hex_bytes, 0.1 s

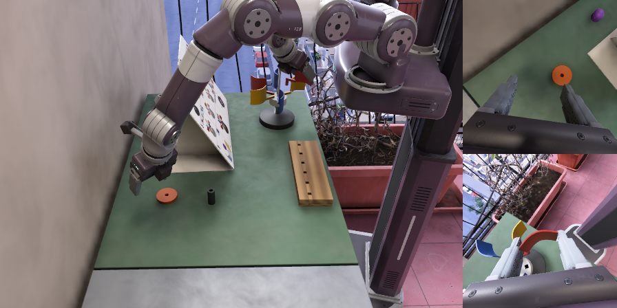R 222 586 1189, 50 74 44, 67 -1 -75, 58. L -210 656 751, -29 91 30, 72 0 69, 74. Base. Camera 781, -1 61 79, 100 1 0

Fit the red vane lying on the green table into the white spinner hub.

7B880A80F8008008006FB800800800800800800378800800800
